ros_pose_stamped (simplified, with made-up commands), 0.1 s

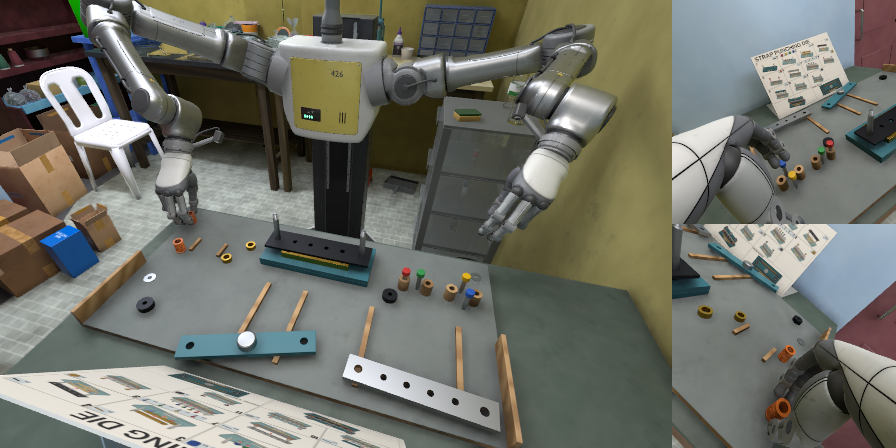R 576 -210 37, 0 0 -100, 98 18 0, 25, tips 15 30 134, 25 72 135, 7 71 135, -11 43 71. L 550 460 152, 0 -34 -94, -99 16 -6, 65, tips 12 -10 134, 26 -91 136, 7 -91 135, -10 -43 71. Base. Camera 1085 298 517, -75 -20 -63, -27 96 2
right_pose: {position: {x: 0.5760, y: -0.2096, z: 0.0372}, orientation: {x: -0.641, y: -0.767, z: -0.002, w: 0.001}}
right_gripper: {position: 0.0255}
right_thumb: {thumb_x: 0.0152, thumb_y: 0.0298, thumb_z: 0.1339}
right_index: {index_x: 0.0253, index_y: 0.0718, index_z: 0.1353}
right_middle: {middle_x: 0.0069, middle_y: 0.0711, middle_z: 0.1354}
right_ring: {ring_x: -0.0106, ring_y: 0.0434, ring_z: 0.0714}
left_pose: {position: {x: 0.5503, y: 0.4596, z: 0.1517}, orientation: {x: 0.634, y: -0.754, z: 0.134, w: 0.111}}
left_gripper: {position: 0.0651}
left_thumb: {thumb_x: 0.0119, thumb_y: -0.0100, thumb_z: 0.1341}
left_index: {index_x: 0.0259, index_y: -0.0914, index_z: 0.1356}
left_middle: {middle_x: 0.0071, middle_y: -0.0911, middle_z: 0.1354}
left_ring: {ring_x: -0.0103, ring_y: -0.0431, ring_z: 0.0709}
base: {forward: 0.0000, left: 0.0000, turn_left: 0.000}

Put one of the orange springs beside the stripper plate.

right_pose: {position: {x: 0.5760, y: -0.2095, z: 0.0372}, orientation: {x: -0.641, y: -0.767, z: -0.003, w: 0.001}}
right_gripper: {position: 0.0191}
right_thumb: {thumb_x: 0.0162, thumb_y: 0.0328, thumb_z: 0.1338}
right_index: {index_x: 0.0253, index_y: 0.0668, index_z: 0.1353}
right_middle: {middle_x: 0.0069, middle_y: 0.0661, middle_z: 0.1354}
right_ring: {ring_x: -0.0106, ring_y: 0.0434, ring_z: 0.0715}
left_pose: {position: {x: 0.5502, y: 0.4597, z: 0.1517}, orientation: {x: 0.634, y: -0.754, z: 0.134, w: 0.111}}
left_gripper: {position: 0.0652}
left_thumb: {thumb_x: 0.0120, thumb_y: -0.0095, thumb_z: 0.1341}
left_index: {index_x: 0.0259, index_y: -0.0921, index_z: 0.1356}
left_middle: {middle_x: 0.0071, middle_y: -0.0912, middle_z: 0.1355}
left_ring: {ring_x: -0.0103, ring_y: -0.0430, ring_z: 0.0709}
